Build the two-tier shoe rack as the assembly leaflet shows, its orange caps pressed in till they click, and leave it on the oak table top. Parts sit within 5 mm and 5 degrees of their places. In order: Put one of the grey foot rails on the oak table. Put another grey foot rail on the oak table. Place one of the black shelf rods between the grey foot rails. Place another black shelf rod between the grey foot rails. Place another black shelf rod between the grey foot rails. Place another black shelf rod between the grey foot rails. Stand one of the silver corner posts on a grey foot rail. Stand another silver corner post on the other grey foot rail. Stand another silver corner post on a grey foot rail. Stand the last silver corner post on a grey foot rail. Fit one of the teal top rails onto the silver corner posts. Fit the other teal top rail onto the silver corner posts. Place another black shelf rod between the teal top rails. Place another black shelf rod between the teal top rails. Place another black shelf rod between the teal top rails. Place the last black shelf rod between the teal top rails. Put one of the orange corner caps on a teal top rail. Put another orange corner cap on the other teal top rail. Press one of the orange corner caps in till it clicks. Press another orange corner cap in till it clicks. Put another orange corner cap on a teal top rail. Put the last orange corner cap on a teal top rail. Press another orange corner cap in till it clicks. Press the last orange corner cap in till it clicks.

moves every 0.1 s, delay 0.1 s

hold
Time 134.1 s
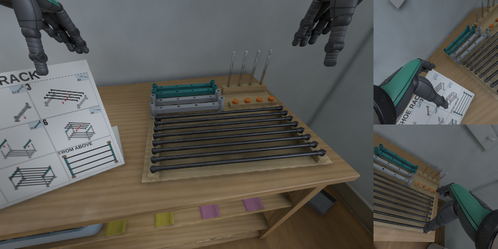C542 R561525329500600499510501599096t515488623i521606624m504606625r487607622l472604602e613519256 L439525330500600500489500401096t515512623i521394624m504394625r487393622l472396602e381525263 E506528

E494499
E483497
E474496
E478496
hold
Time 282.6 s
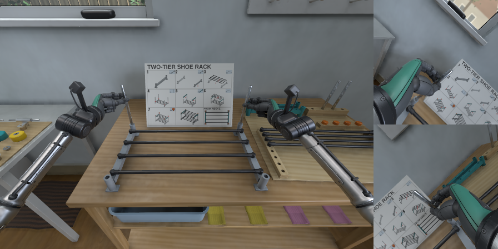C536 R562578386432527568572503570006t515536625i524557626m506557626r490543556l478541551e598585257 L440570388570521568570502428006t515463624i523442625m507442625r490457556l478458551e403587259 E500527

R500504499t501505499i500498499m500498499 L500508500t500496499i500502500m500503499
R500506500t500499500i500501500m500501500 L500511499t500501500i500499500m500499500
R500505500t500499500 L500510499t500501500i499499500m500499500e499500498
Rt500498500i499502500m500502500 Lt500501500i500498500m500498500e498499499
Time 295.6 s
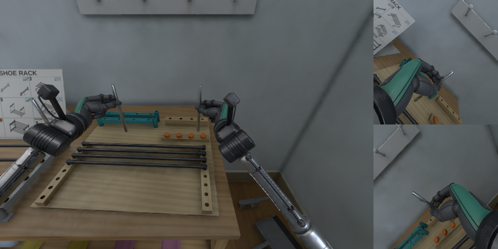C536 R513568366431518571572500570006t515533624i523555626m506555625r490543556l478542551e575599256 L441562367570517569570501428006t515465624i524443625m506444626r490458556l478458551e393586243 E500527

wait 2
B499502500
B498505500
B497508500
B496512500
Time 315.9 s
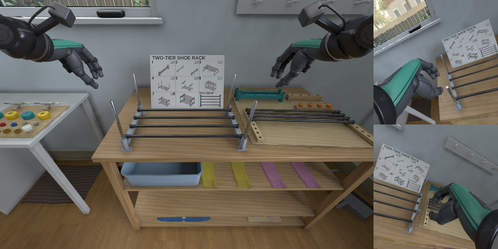C536 R566540357480593532518471594030t515524624i524570625m506569625r490540566l479539559e617548261 L436539359522592533515530406030t515476625i524431626m506431626r490460566l479461559e385549264 E500527

B525472501
R501500500 B529468501
B532465501
B535462500
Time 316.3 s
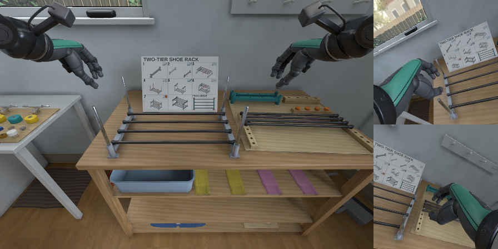C536 R566540357480593532518471594030t515524624i524570625m506569625r490540566l479539559e617548261 L436539359522592533515530406030t515476625i524431626m506431626r490460566l479461559e384549264 E500527

B537459500
B539457500
B541456501
B542455501
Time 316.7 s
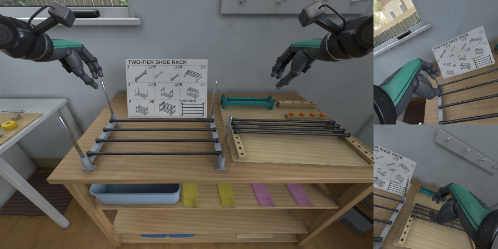C536 R566540357480593532518471594030t515524624i524570625m506569625r490540566l479539559e616548261 L436540359521592533515530406030t515476625i524431626m506431626r490460566l479461559e384549264 E500527

B542454501
B541455500
B541455500
B540457500
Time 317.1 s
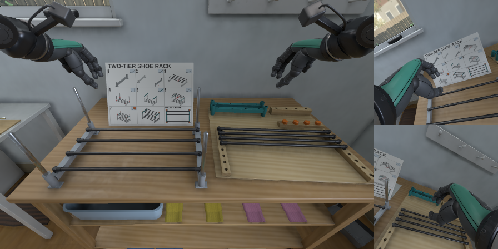C536 R566540357480593532518471594030t515524624i524570625m506569625r490540566l479539559e618548263 L436540359521592532515530406030t515476625i524431626m506431626r490460566l479461559e386549266 E500527

B538458501
B535461501
B533464501
B530467500
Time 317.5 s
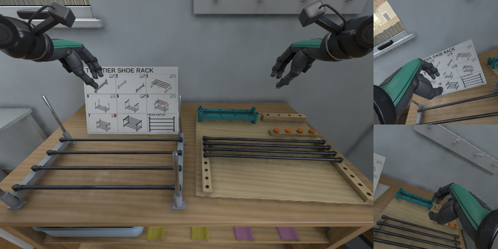C536 R566541357480593532518471594030t515524624i524570625m506569625r490540566l479539559e618548262 L436540359521592532515530406030t515476625i524431626m506431626r490460566l479461559e385549265 E500527

B527471500
B523475500
B519480500
B514484500
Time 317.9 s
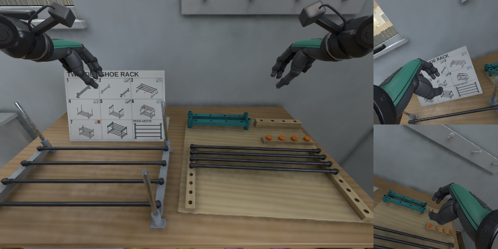C536 R566541357480593532518471594030t515524624i524570625m506569625r490540566l479539559e616548260 L436539359521592532515530406030t515476625i524431626m506431626r490460566l479461559e383549263 E500527

B510489500
B506494500
hold
hold
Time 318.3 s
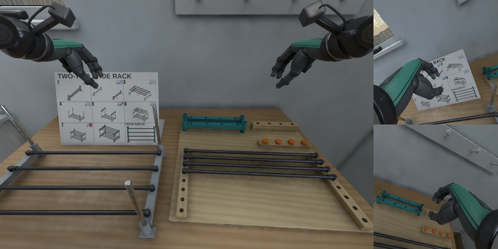C536 R566541357480593532518471594030t515524624i524570625m506569625r490540566l479539559e616548261 L436539359521592532515530406030t515476625i524431626m506431626r490460566l479461559e383549264 E500527

hold
hold
hold
hold
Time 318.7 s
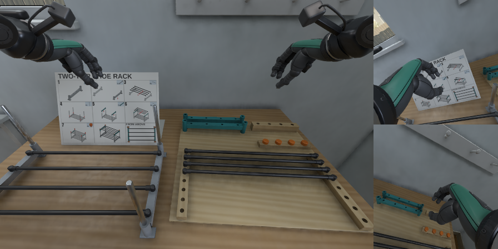C536 R566540357480593532518471594030t515524624i524570625m506569625r490540566l479539559e616548261 L436539359521592533515530406030t515476625i524431626m506431626r490460566l479461559e384549264 E500527

hold
hold
R492510507500500498500
R484523516499499497500
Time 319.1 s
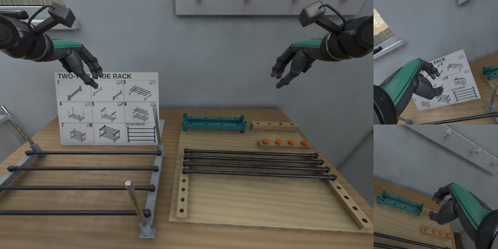C536 R566540357480593532518471594030t515524624i524570625m506569625r490540566l479539559e616548261 L436539359521592533515530406030t515476625i524431626m506431626r490460566l479461559e384549264 E500527

R476534524499499495500
R472538527499499494500
R470541528499499494500
R471541528500499494500
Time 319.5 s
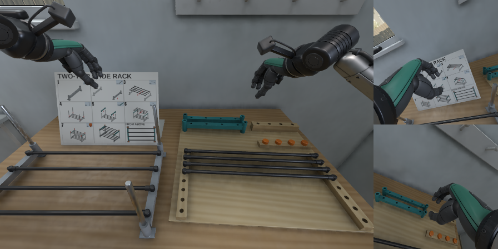C536 R556555367487594530514472595030t515524624i524570625m506569625r490540566l479539559e610552268 L436540359521592532515530406030t515476625i524431626m506431626r490460566l479461559e384549264 E500527

R471541528500499494500
R471540528499499494500
R470540529499498494500e469508520
R470541529500498494500e468507519
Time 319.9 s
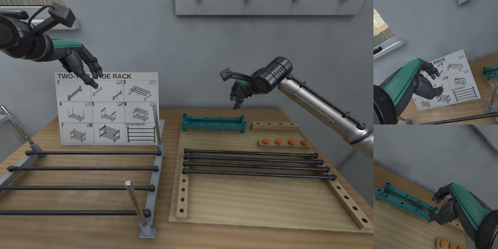C536 R545572379494596528510473596030t515524624i524570625m506569625r490540566l479539559e598558278 L436539359521592533515530406030t515476625i524431626m506431626r490460566l479461559e384549264 E500527

R472541528500499494500
R474541525500499495500
R482536517500500497500
R492531508
